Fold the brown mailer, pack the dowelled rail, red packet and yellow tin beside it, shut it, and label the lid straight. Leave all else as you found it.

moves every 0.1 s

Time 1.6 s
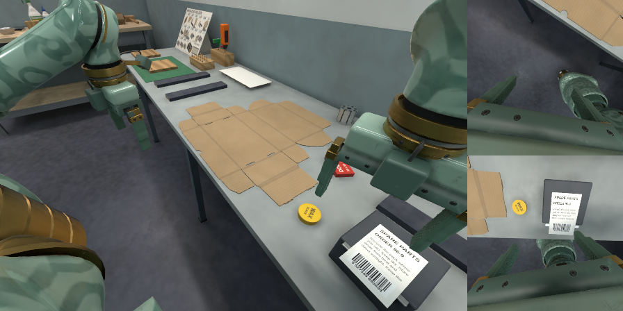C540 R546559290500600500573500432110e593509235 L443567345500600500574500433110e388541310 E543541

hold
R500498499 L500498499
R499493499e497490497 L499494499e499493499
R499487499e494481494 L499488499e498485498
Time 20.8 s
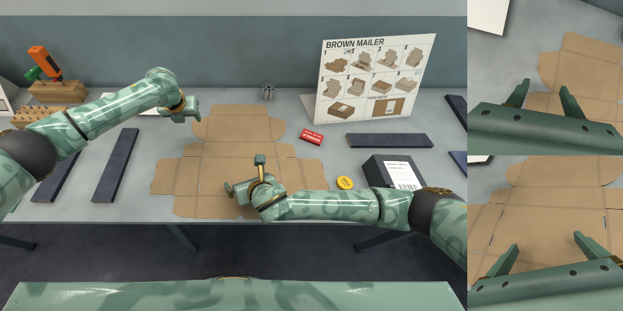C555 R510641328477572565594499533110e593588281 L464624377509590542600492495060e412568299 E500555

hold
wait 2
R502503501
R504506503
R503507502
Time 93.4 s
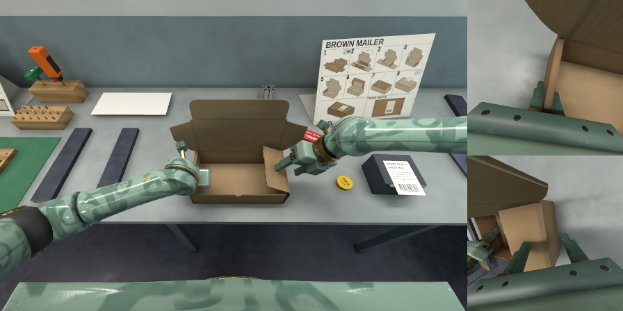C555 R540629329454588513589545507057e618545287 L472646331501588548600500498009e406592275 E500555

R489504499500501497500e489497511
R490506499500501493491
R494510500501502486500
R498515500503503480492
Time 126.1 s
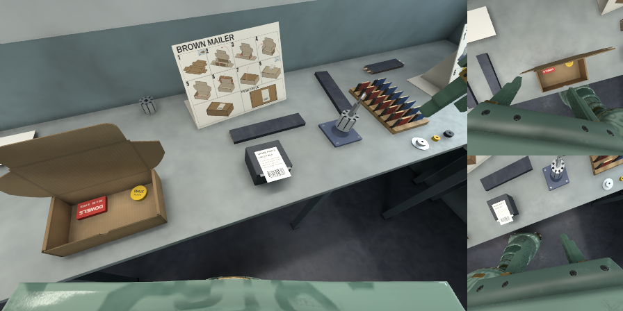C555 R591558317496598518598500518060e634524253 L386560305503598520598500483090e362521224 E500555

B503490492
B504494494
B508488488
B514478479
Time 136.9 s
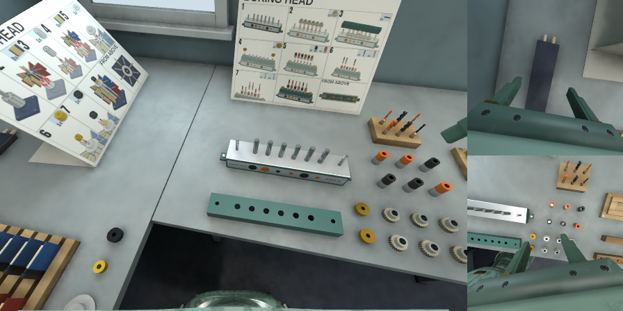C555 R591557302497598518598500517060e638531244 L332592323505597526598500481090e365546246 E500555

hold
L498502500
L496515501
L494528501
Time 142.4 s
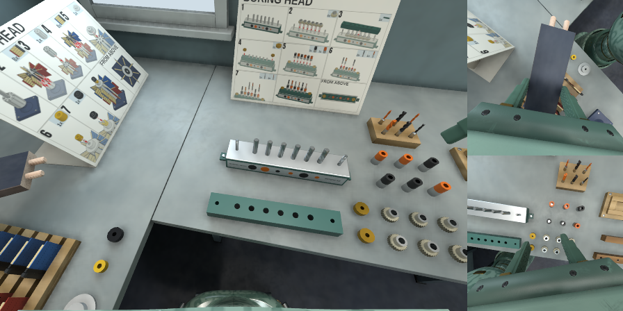C555 R592558302497598518598500517060e638531244 L401563280524597509534501406061e378495205 E500555

R500489499e500492500 L500489499e499491499
R500481498501500500500e499485499 L500482498e496486498
R500476498e499481499 L500476498e495483498
R500472499e498479501 L500471499501500500500e496480498
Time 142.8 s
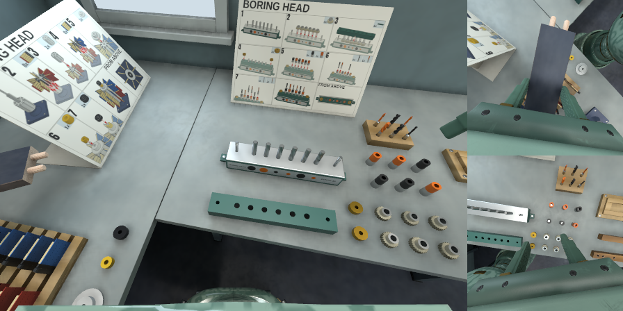C555 R592556305497598518598500518060e638532246 L401562283524597509534501406061e377495207 E500555

R500473500e498478501 L500473500e496480499
R500476500e498478499 L500476500e495481500
R500477500e499478499 L500477500e495481501
R500477500e498478499 L500477500e496481500
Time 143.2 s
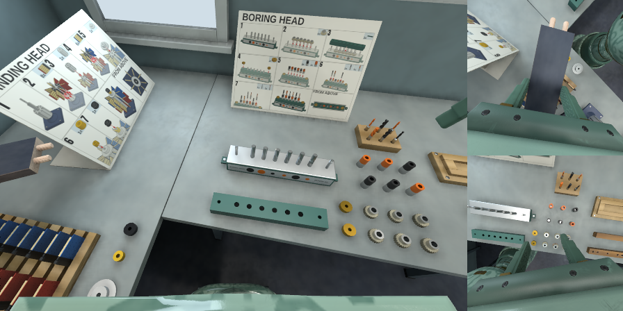C555 R592556309497598518598500517060e637532251 L401561287524597510534501406061e375497211 E500555

R500478500e499479499 L500478500e496481501
R500478500e499478498 L500478500e496481501
R500478499e499478498 L500477500e496481501
R500478500e499478498 L500478500e496481501
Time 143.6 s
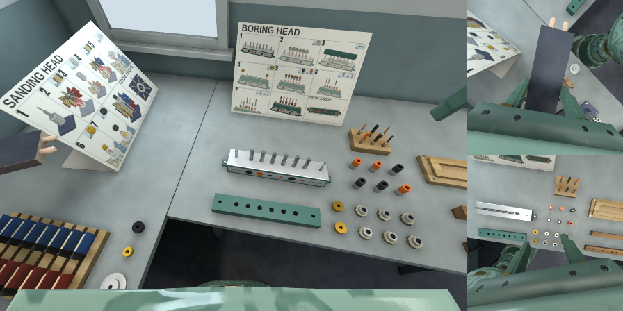C555 R592556313497598518598500517060e637533254 L401561291524597510534501406061e374498215 E500555

R500479500e499477499 L500478500e496481501
R500480500e499477498 L501479500e496481502
R500484500e499478497 L501483500e496482503
R500489501e499484498 L500489500500500500500e497488503
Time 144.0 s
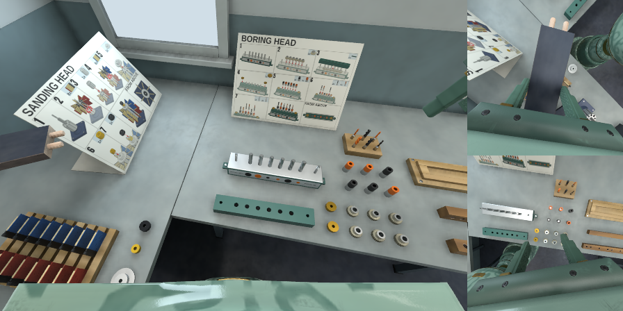C555 R592558316497598518598500517060e636533256 L401563295524597510534501406061e372500219 E500555

R500496501499500500500
hold
R500499500
L500498500
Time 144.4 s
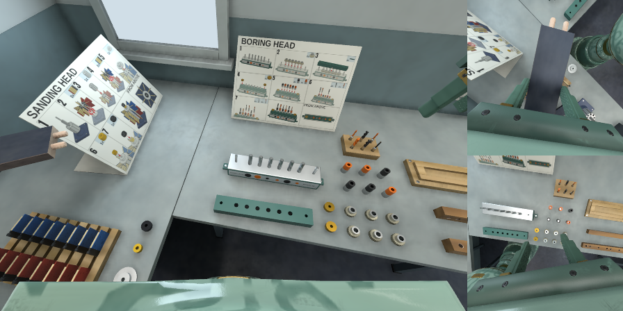C555 R592558317497599517598500517060e636533257 L401564295524597510534501406061e372501219 E500555

hold
B499500501
B493502505
B483504513
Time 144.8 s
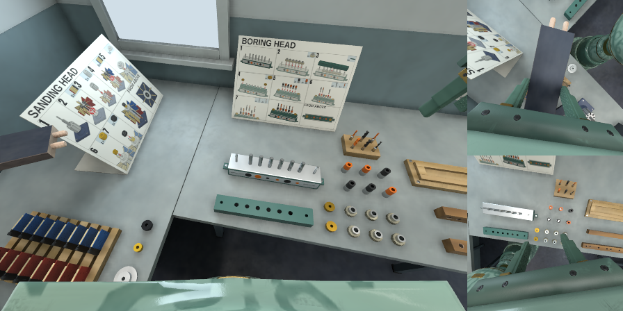C555 R592558317497599517598500517060e636533256 L401564295524597509534501406061e371501219 E500555

L499499497500500499500 B472506522
R499497495501500500500 B461507530
B452509537
R500499498 B445511542
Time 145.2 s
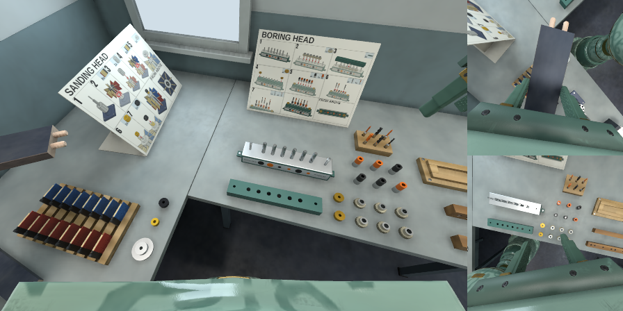C555 R592558317497598517598500517060e636533256 L401564295524597509534500406061e371501220 E500555

L500498498 B439512547
B434512550
B432512552
B432512552
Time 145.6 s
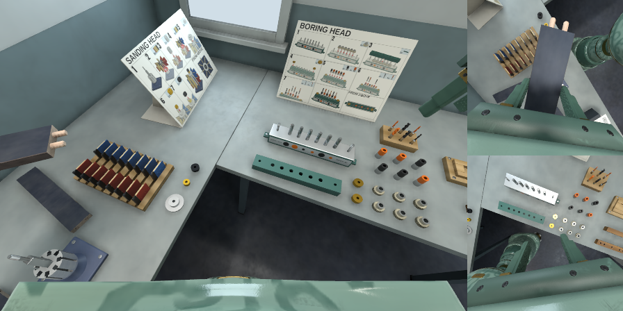C555 R592558317497598518598500517060e636533257 L401564295525596509534500406061e372501220 E500555

B434512551
B438511547
B444510543
B451509537
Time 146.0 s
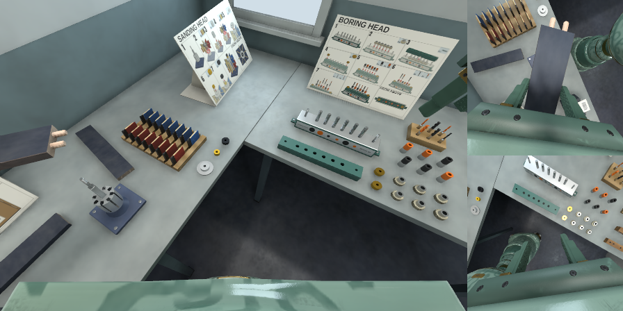C555 R592558317497598518598500517060e637533257 L401564295525596510534501406061e372501220 E500555

B460508531
B470507523
B482504514
B492502506
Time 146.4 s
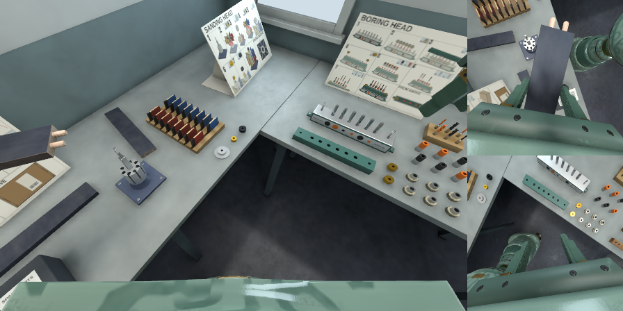C555 R592558317497598518598500517060e637533258 L401564295525596510534501406061e372501221 E500555

B496503504
B494506506
B490510511
L498499497500500500500 B485515517
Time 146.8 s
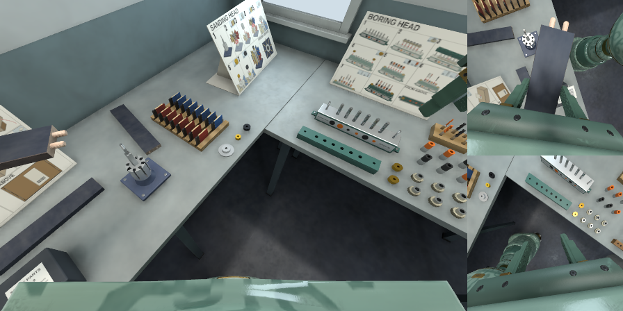C555 R591558317497598517598500517060e636533256 L401563295524597509534500406061e371501219 E500555

B481519522
B477523526
B474526529
B470528532
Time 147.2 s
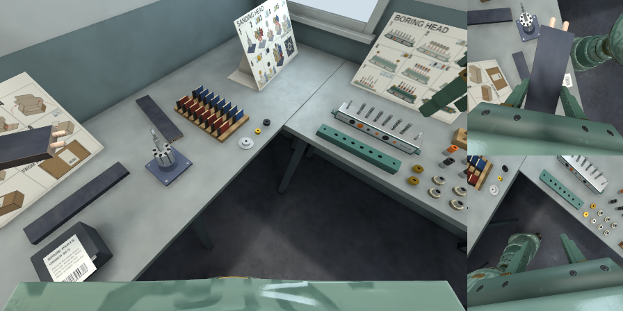C555 R591558317497598517598500517060e636533257 L401563295524597509534500406061e371501220 E500555

B468530535
B466533538
B464535540
L499500499 B463535540
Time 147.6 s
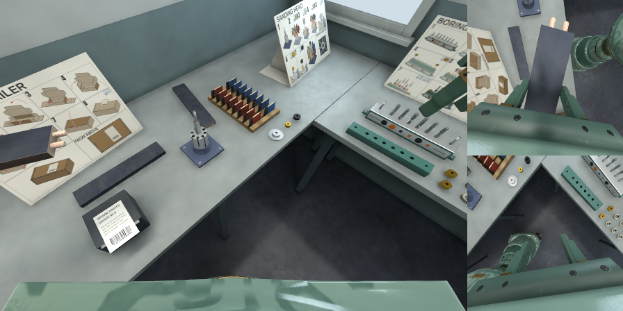C555 R592558317497598517598500517060e636533257 L401563295524597509534500406061e371501220 E500555

B462535541
B462535541
B464534539
B466532537
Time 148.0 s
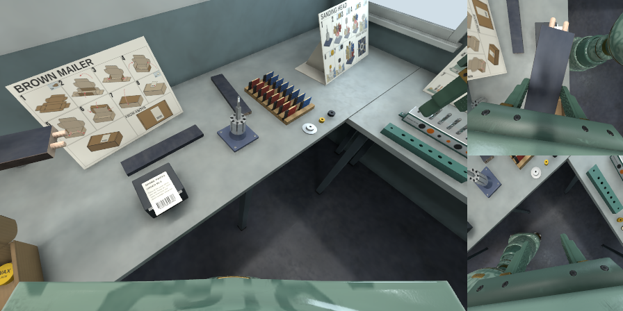C555 R592558317497598518598500517060e636533257 L401564295524597509534500406061e372501220 E500555

B468530535
B470528533
B474525529
B477522525
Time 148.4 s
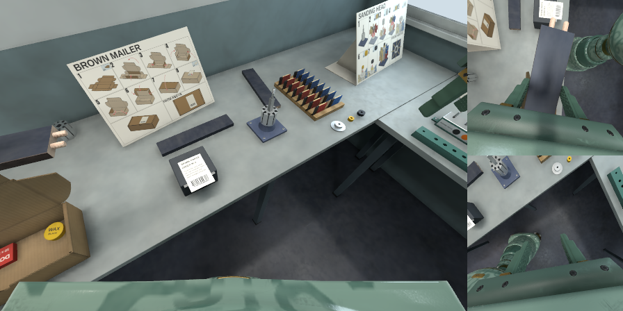C555 R592558317497598518598500517060e636533257 L401564295524597509534500406061e372501220 E500555

B481519521
B485515516
B490510511
B494506507
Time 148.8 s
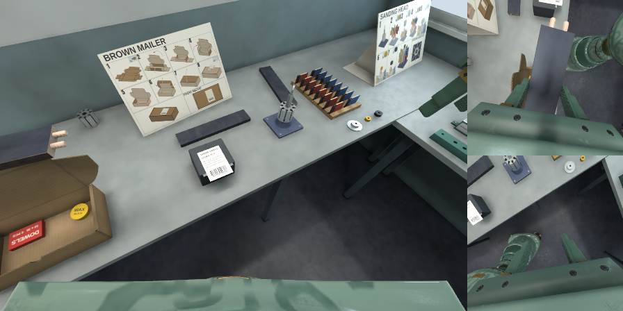C555 R592558317497598518598500517060e637533257 L401564295524597509534500406061e372501220 E500555

hold
B498505504
B497510508
B496516513
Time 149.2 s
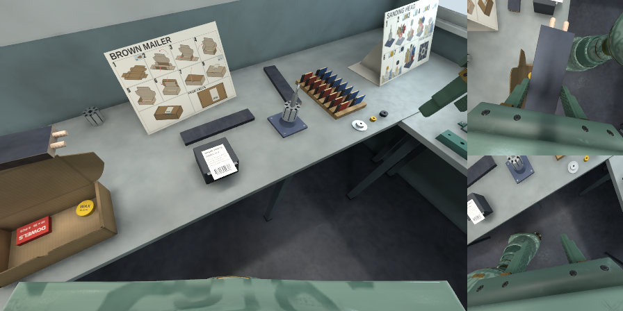C555 R591559317497598518598500517060e635533257 L401563295524597509534500406061e371501220 E500555

B494521518
B492526522
B490531526
B488535530
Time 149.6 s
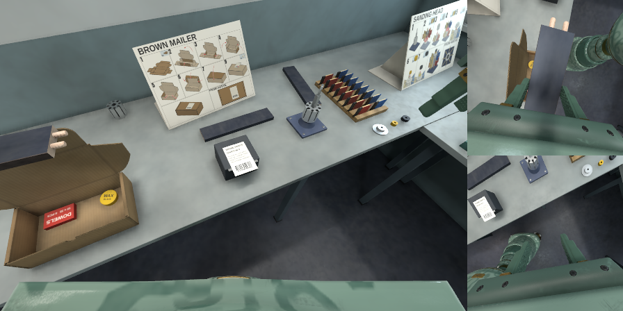C555 R591558317497598518598500517060e636533257 L401563295524597509534500406061e371501220 E500555

B487539533
B486543535
B485545538
B484547539
